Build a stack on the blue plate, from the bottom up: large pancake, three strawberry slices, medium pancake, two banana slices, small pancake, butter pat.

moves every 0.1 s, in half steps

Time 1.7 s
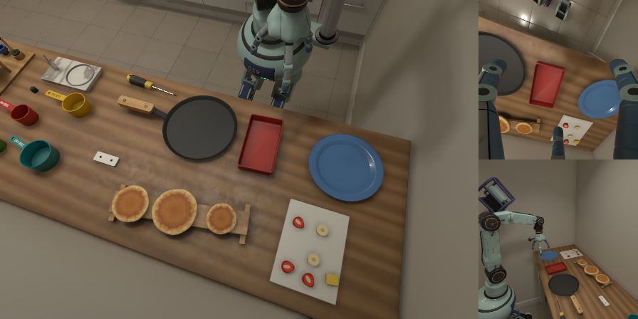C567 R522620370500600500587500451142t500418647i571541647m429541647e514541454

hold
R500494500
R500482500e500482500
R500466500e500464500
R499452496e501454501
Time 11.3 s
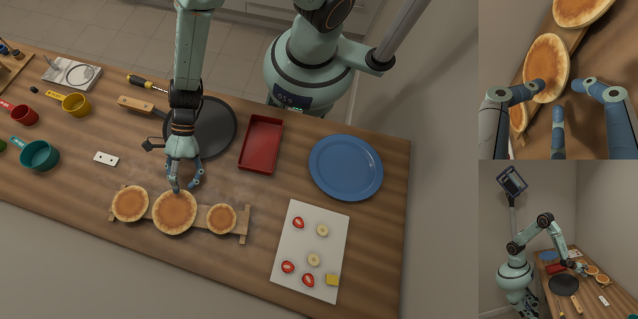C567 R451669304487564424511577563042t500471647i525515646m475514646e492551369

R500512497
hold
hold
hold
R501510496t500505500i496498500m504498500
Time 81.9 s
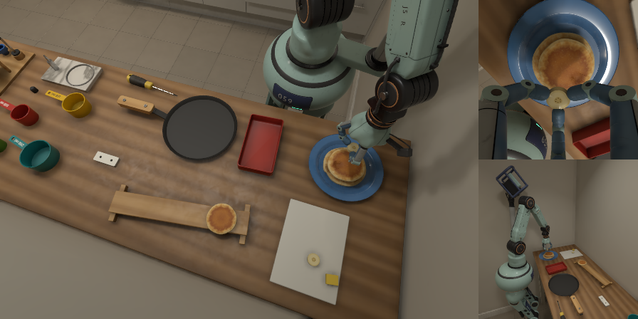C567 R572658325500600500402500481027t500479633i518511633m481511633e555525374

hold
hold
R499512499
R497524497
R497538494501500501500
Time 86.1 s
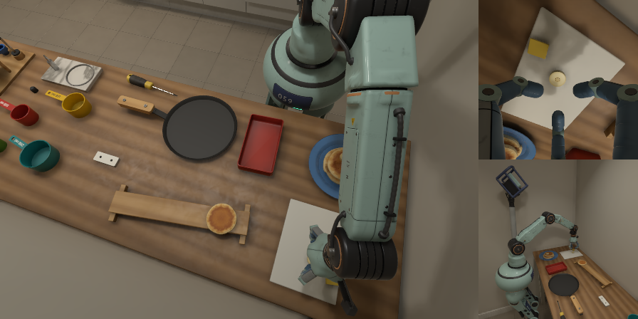C567 R541664254500600500405500532043t500470633i525515632m474515633e544562331

R503546500500500497500
R501552501
R501550501
R500542500
R500528500
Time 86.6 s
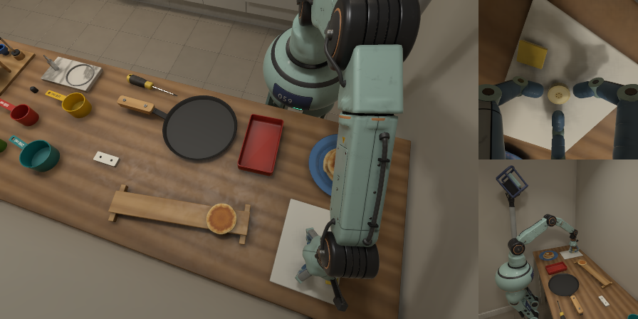C567 R541676255501600500405501532043t500470633i525515632m474515633e544568328

R500514500
hold
hold
Rt500507500i495497500m505497500
Rt500512500i490494500m510494500
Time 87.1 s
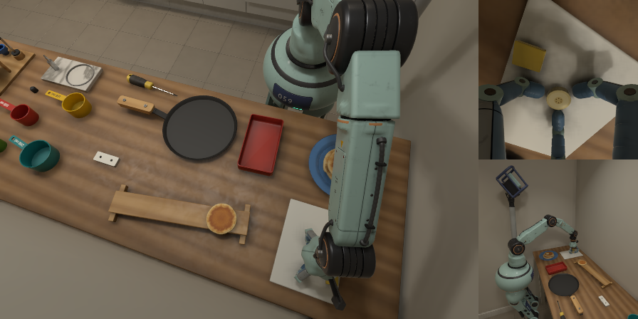C567 R541679255501600500405501532037t500474633i523514632m477513632e544569327

Rt500501500i499499500m501500500
Rt500500499i500500499m501500499
Rt500500499i500500499m500500499
hold
hold
Rt500504501i497498501m503498501
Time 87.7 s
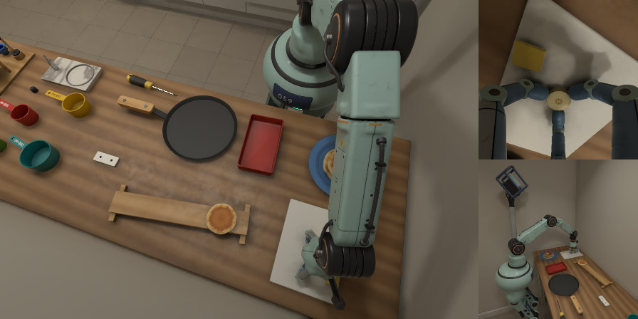C567 R541679255501600500405501532030t500478632i520512632m480512632e544569327

hold
Rt500504500i496498500m504498500
Rt500501500i498499500m502499500
Rt500501499i498499499m502499499
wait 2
R500496500
R500486500
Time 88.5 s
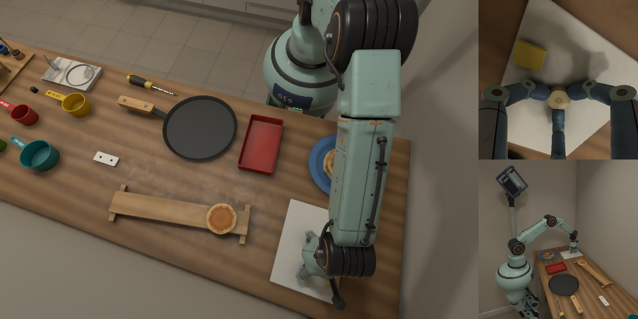C567 R541678255501600500405501532027t500479633i519511633m481511633e544569327

R503470503
R504452507499504499500
R511436520499508499500
R518428536500514500500
R533430563501526501500
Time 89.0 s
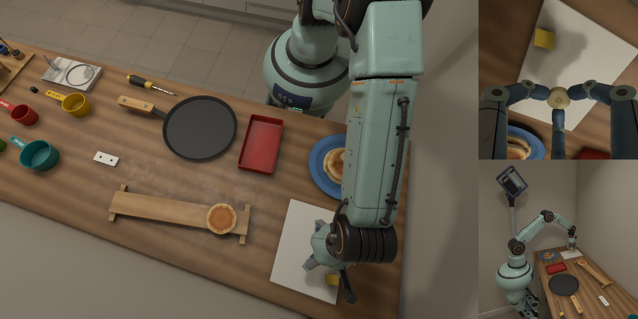C567 R544664259502600499408502538027t500479633i519511633m481511633e545557334

R544442588501536501500
R555460605503544500500
R561478617503548500500
R563492620503548500500
R563500620503548500500
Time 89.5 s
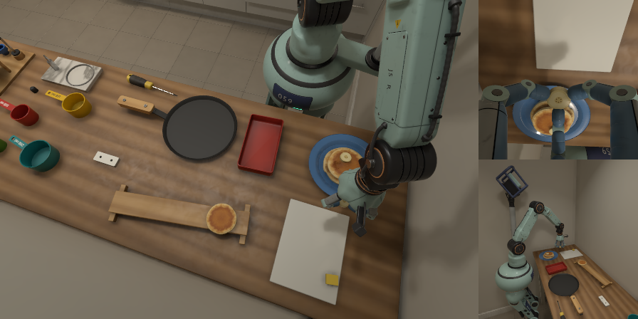C567 R560655291500600498433501574027t500479633i519511633m481511633e551536354

R557504607503542500500
R548506593503534500500
R539508574501526499500
R530508557501518499500
R521508541501510499500
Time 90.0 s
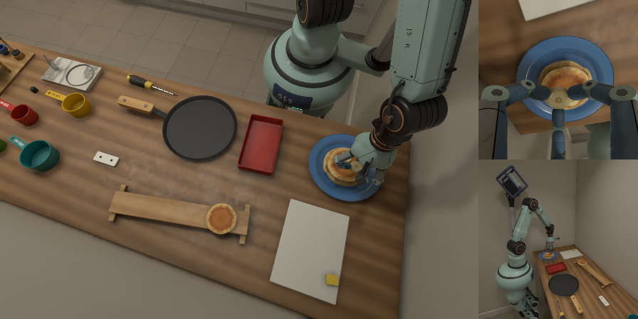C567 R571657312500600499455501589027t500479633i519511633m481511633e556529366

R514506526501504499500
R507504513
hold
hold
hold
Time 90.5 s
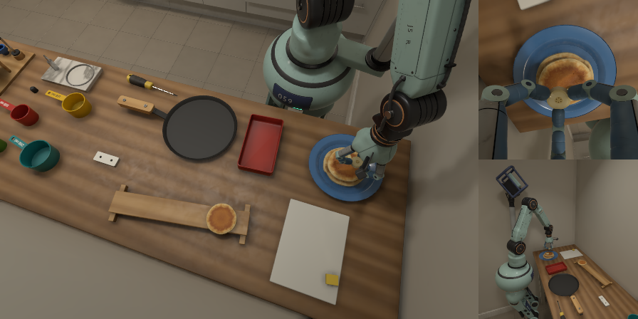C567 R572658314500600499456501590027t500479633i519511633m481511633e556528367

R501512499501500501500
R501524499
R501538499
R499544499501500499500
R499544499
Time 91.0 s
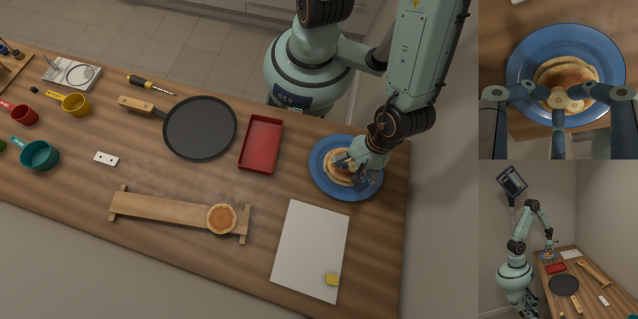C567 R573667314500600501456499590027t500479633i519511633m481511633e558532361

R500534500
R500522500
R500512500
R500504500
hold
hold
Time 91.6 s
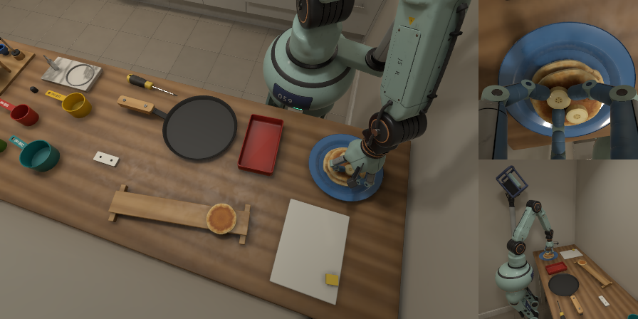C567 R573671314500600501456500590027t500479633i519511633m481511633e558535357

hold
Rt500499499i500500499m500500499
Rt500495500i504502500m496502500
R500496500t500492500i506503500m493504500
R500490500t500493500i506503500
R499482499
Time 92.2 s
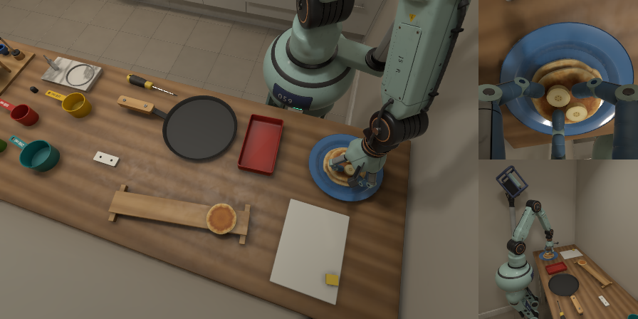C567 R573669314500600501456500590041t500471633i525514633m475514633e558534358

R496466499499500501500
R493450498499502501500
R480440497497506500500
R466438494493508498500
R459454492492508497500
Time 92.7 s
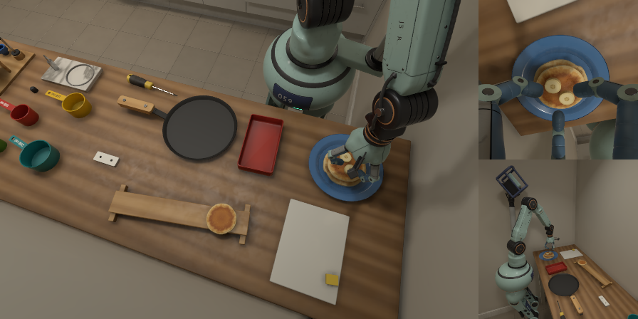C567 R568657313501600497459503591043t500470633i526515633m474515633e554527368

R462472492494508497500
R477490494
hold
hold
hold
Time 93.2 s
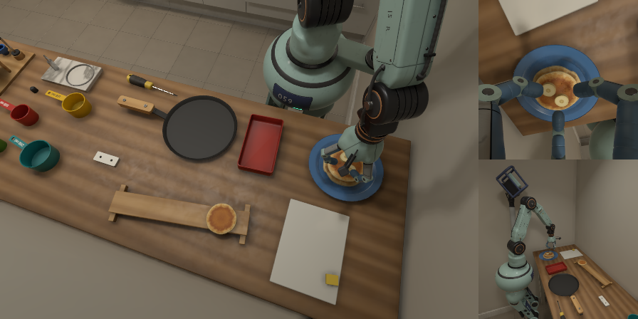C567 R563653312502600494462506592043t500470633i526515633m474515633e552526372

hold
Rt500494505i505503505m495503505
Rt500479513i519511513m481511513
Rt500460514i530518514m469518514
Rt500460508i534520508m465520508
Rt500472501i524514502
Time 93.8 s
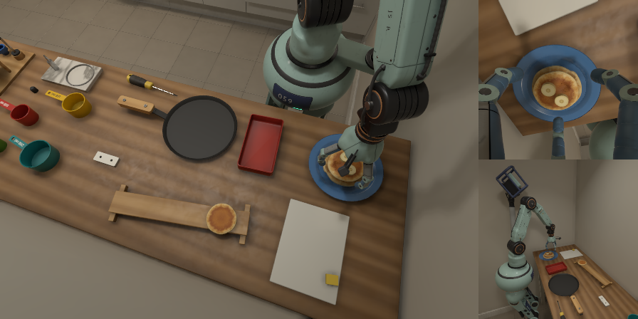C567 R563653312502600495462506592114t500433648i555532648m445532648e552526372

Rt500485498i516509498m484509498
Ri508504499
hold
hold
R482500496494504497500t500506501i494497500m505497500
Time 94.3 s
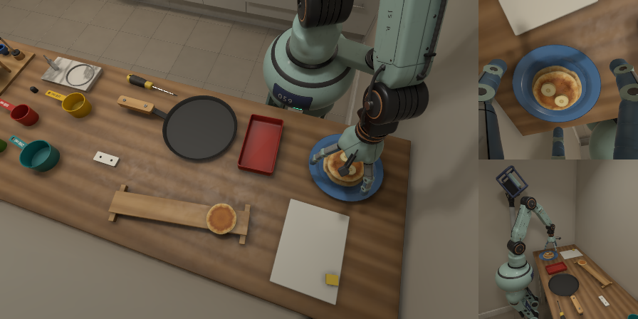C567 R563653312502600495462506592142t500418646i571541647m429541646e552526372

R461500491490508496500t500515500i489494500m511494500
R441500488487512496500t500512500m510494500
R429502485485514496500t500509499i491495499m510494499
R425504483485516496500t500505500i491495500m510494500
R425504483485516496500t500504500i490494500m510494500
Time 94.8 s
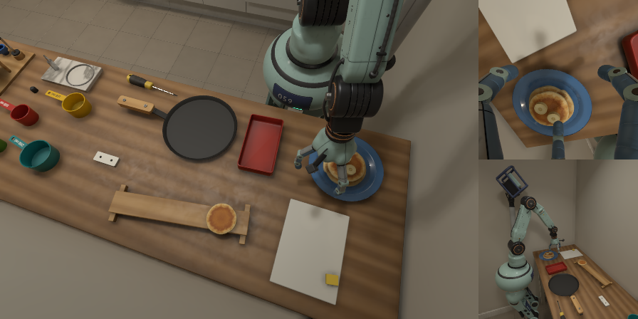C567 R549653309505599484472517594117t500433647i558533647m443533646e545525374

R424504485484516498500t500505500i490494500m511494500
R424504485484516498500t500506500i490494500m510494500
R425504483483516497500t500508500i490494500m511494500
R425504483484516498500t500509500i490494500m511494500
R424504485483518500500t500509500i490494500m510494500
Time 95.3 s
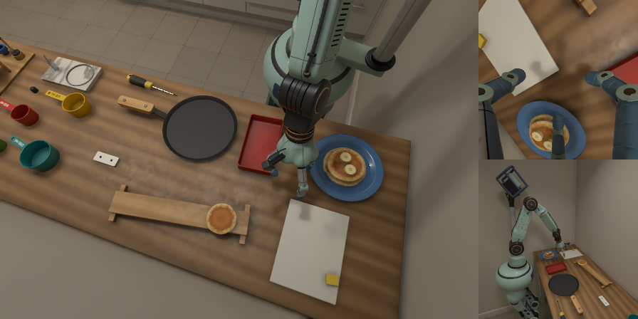C567 R527654303505594467489533594083t500444647i541524647m460523647e538526374

R425504483483516500500t500509500i489494500m510494500
R424504485484516501500t500508500i494497500m504497500
R425506483484516501500t500511500i495497500m504497500
R427506485484514501500t500512500i497498500
R425506483484514501500t500502499i496498499m504498499
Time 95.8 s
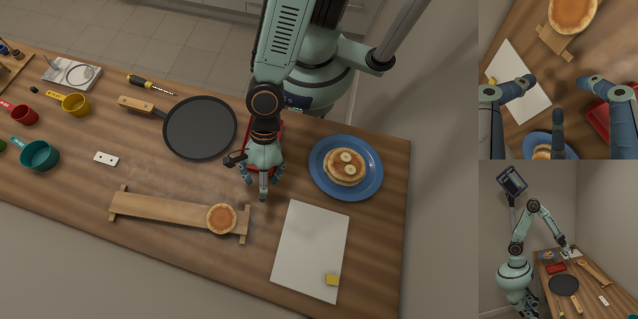C567 R508656299500589454502546589060t500458647i532518647m469518647e530529371

R427504482484516501500t500510497i484491495m515492495
R427506482486516503500t500504499i496498499m504498499
R431506483486512503500t500512498i490494497m510494497
R438506485489510503500t500499501i505503502m495503502
R455506488491508503500t500498501i507504502m493504502
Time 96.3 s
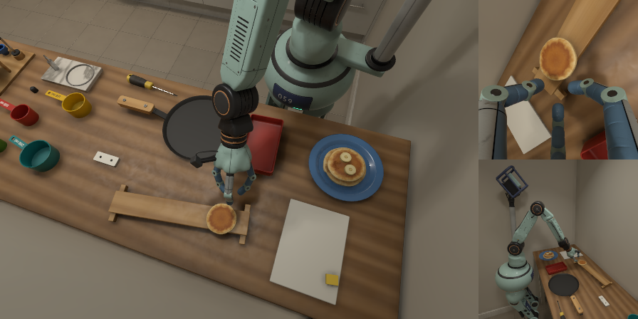C567 R487658294492582443512557581036t500470645i521512644m479512644e520534367

R472506494t500496502
R486502497i505503501m495503501
hold
hold
hold
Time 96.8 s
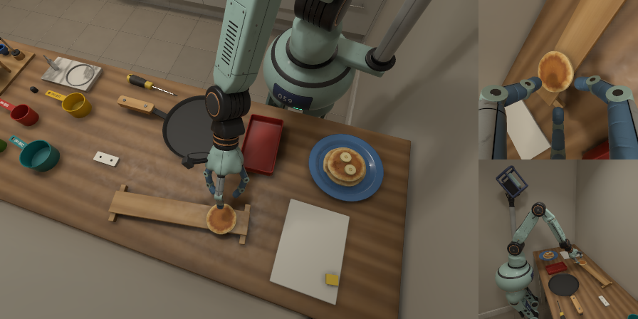C567 R483658293490581442513559580051t500466647i529517647m471517646e518535366

R500512494
R499528490
R499544487
R497552486
R497550489
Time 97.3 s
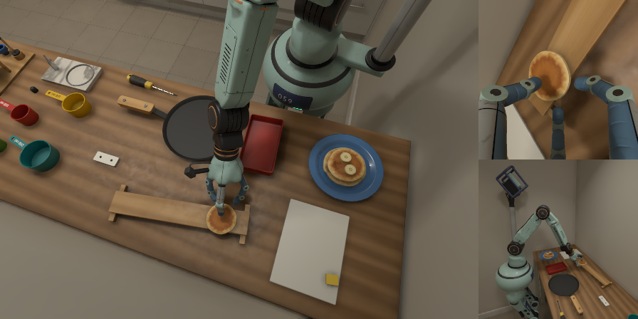C567 R483667290490581442513559580052t500466647i529517647m471517646e515541360

R499542493
R499528496
R500516497
hold
hold
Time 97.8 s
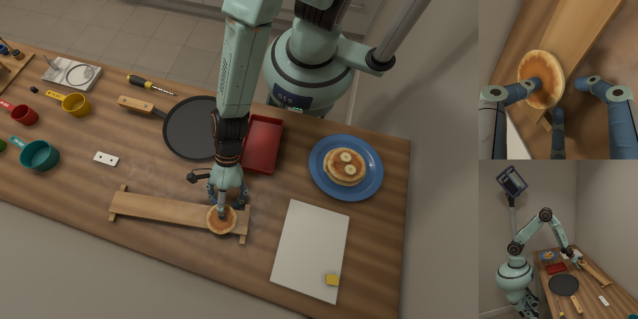C567 R482673289490581442513559579052t500466647i529517647m471517646e512545356

hold
R500500506
R501500510
R503500514
R504502518
R503500520
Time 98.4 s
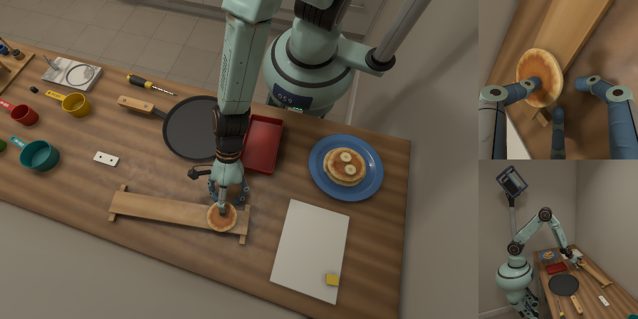C567 R483673291490581442513559579052t500465647i529517647m471517646e512545357

R503500517
R503500514t500501499
R501500510
Rt500502499
Rt500501500
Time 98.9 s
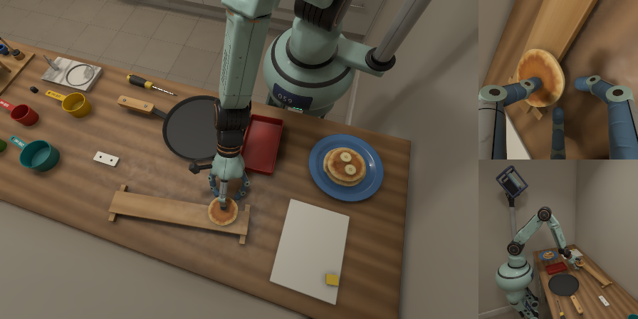C567 R483673295490581442513559579052t500466646i529517647m471517646e512544359

hold
hold
R500500497492500500500t500504500i496498500m504498500
R499500496483502503500
R497500494476502504500t500504500i496497500
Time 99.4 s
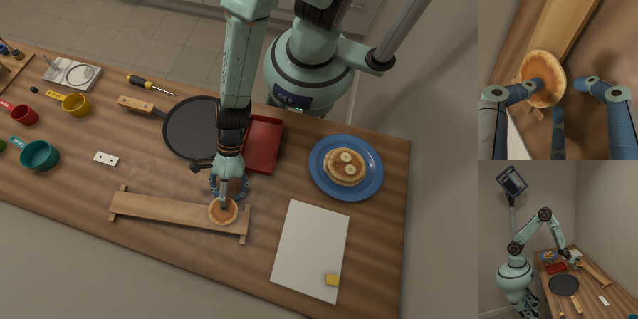C567 R483673295489577437513564576046t500469646i527516647m473515646e511545358

R497500491474500505500t500504500i496497500m504498500
R497502491479500504500t500504500i496498500
R497500491483500503500t500504500i496498500m504498500
Rt500504500i496498500m504498500
R500498500t500504500i496498500m504498500
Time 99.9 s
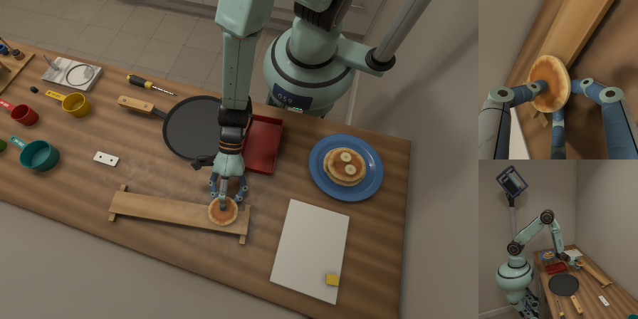C567 R483673292487565425511576564034t500475646i521512647m478513646e507549356

R500494500t500504500i496498500m504498500
R500494500t500504500i496497500m504498500
R500494500t500504500i496497500m504498500
R500494500t500504500i496497500m504497500
R500494500t500504500i495498500m504497500
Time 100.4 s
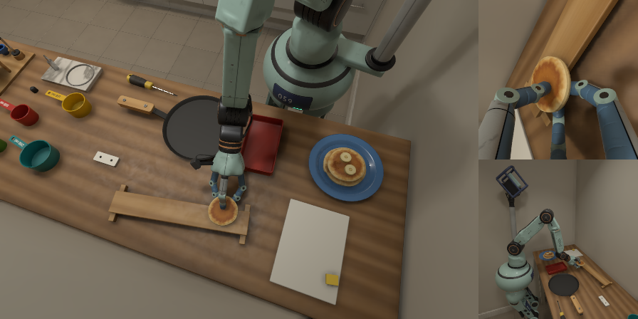C567 R483671292487565425511576564023t500480646i516509647m483510646e507548357

R500494500t500504500i495498500m504497500
Rt500505500i495497500m504497500
R500498500t500505500i495497500m504497500
Rt500505500i495497500m505497500
Rt500506500i494496499m505497500
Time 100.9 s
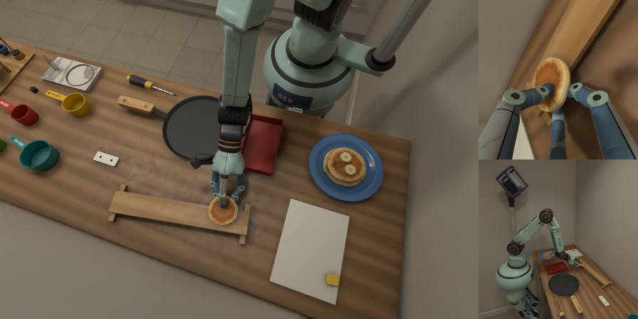C567 R483670292487565425511576564009t500486647i510506648m489506647e508547358

Rt500506499i494496499m505497499
Rt500507499i494496499m506497499
Ri493496499m506496499
Rt500502499i493495498m506496499
Ri497497497m507495498
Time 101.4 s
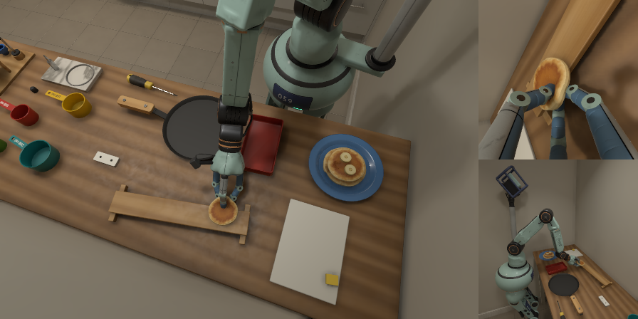C567 R483670292487565425511576564003t500489649i507505649m492505649e508547358

Rt500507497i493495496m506497497
hold
hold
hold
R501492499
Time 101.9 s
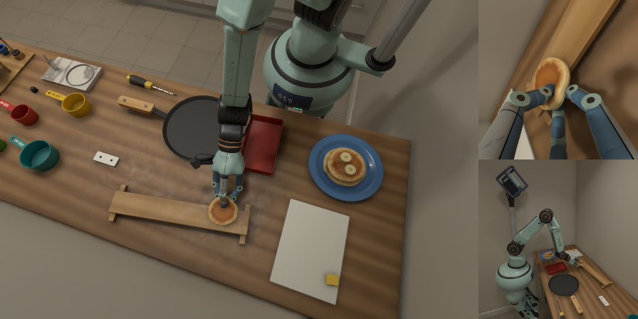C567 R483670292487565425511576564002t500489648i507505649m492505649e508547358

R500484497
R500474497
R499464496
R499452490
R500446489499498501500
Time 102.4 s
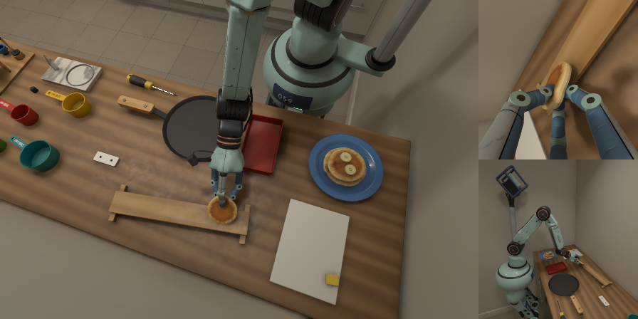C567 R482662291487565425511576564002t500490648i507505649m492505649e512541362

R513448490499490501500
R527454493500478500500
R544468505500464500500
R558482516500456500500
R566492522500452497500
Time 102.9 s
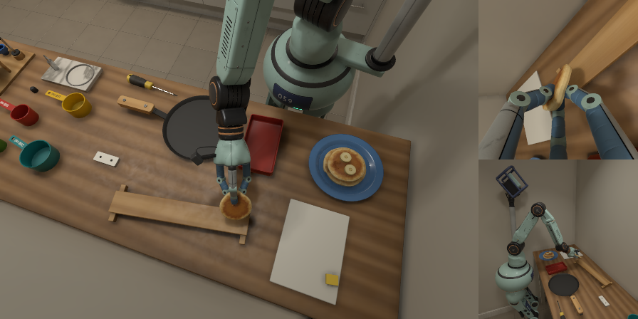C567 R492652291505564424495577564002t500490648i506505649m492505649e516535369

R569494522500448497500
R570496524499446499500
R572498525500446500500
R572500525501446499500
R572500525500446497500
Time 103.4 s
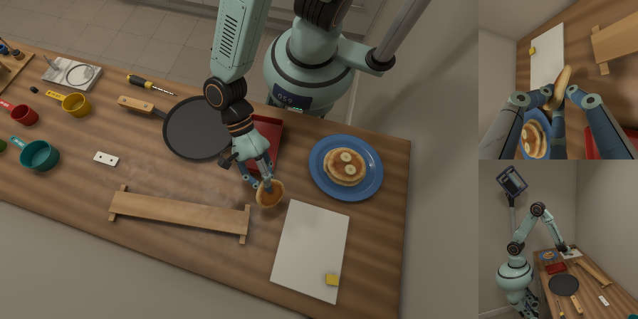C567 R512650298540565435465576555002t500490648i506505649m492505649e516534369

R573502526500446497500
R573500524501448499500
R576500524500446500500
R577502525499446499500
R576502524500448497500
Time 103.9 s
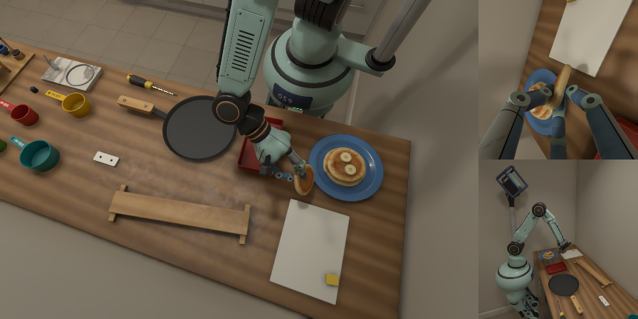C567 R531651305564565458445576534002t500490648i506505649m492505649e519536365

R577502525501448499500
R580502525501448499500
R580502525501450499500
R576502524500456500500
R570502521500460500500
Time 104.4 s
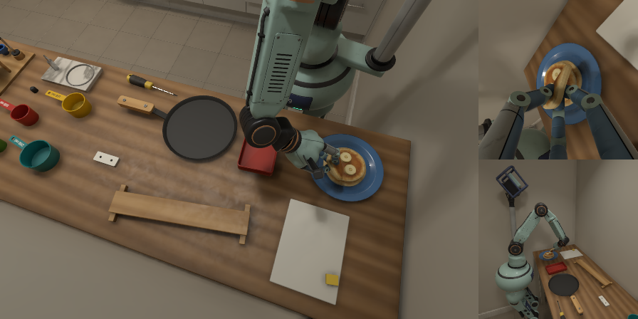C567 R555651313576565495435576504002t500490648i506505649m492505649e526537358

R565504521501466499500
R558504519500472497500
R548504515499480499500
R539504512500486500500
R527504507
